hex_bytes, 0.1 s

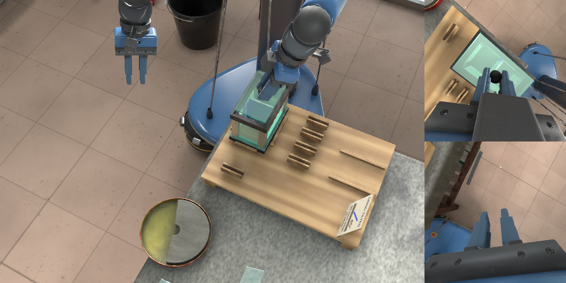R -215 911 741, -12 93 -35, -97 -19 -15, 22. L 97 900 685, -36 93 -1, -3 0 100, 20. Base. Camera 1091, -3 85 52, 100 3 0

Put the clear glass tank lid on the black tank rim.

800800800800800800C437F47FF82B800800800FFF800800800
